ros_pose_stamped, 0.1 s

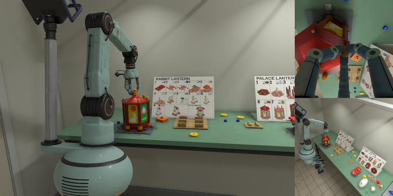R 365 -29 1008, -1 0 -100, 88 -47 -1, 9, tips 0 -10 146, 12 7 145, -12 7 146. Base. Camera -951 -478 1274, 94 25 -21, 25 -97 -4
pose: {position: {x: 0.3651, y: -0.0286, z: 1.0080}, orientation: {x: -0.856, y: -0.517, z: 0.001, w: 0.003}}
gripper: {position: 0.0092}
thumb: {thumb_x: 0.0000, thumb_y: -0.0100, thumb_z: 0.1456}
index: {index_x: 0.0117, index_y: 0.0071, index_z: 0.1454}
middle: {middle_x: -0.0120, middle_y: 0.0075, middle_z: 0.1457}
base: {forward: 0.0000, left: 0.0000, turn_left: 0.000}

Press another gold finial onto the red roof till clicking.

pose: {position: {x: 0.3651, y: -0.0286, z: 1.0030}, orientation: {x: -0.856, y: -0.517, z: 0.001, w: 0.003}}
gripper: {position: 0.0199}
thumb: {thumb_x: 0.0000, thumb_y: 0.0138, thumb_z: 0.1295}
index: {index_x: -0.0174, index_y: -0.0106, index_z: 0.1214}
middle: {middle_x: 0.0173, middle_y: -0.0103, middle_z: 0.1215}
base: {forward: 0.0000, left: -0.0002, turn_left: 0.000}
